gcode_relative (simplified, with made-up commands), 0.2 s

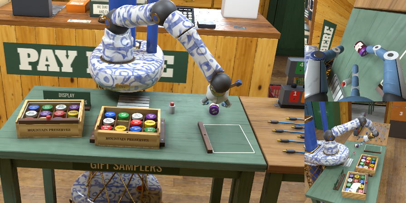R 242 434 90, -79 10 -61, 60 -8 -80, 64, tips 0 -40 147, 34 20 146, -34 20 146. Base. Camera 1708 170 760, -90 0 -43, -2 100 4

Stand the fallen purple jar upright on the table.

G91 G1 X-4.3 Y0.3 Z-7.8 A0.0 B0.0 C0.0 S63.4
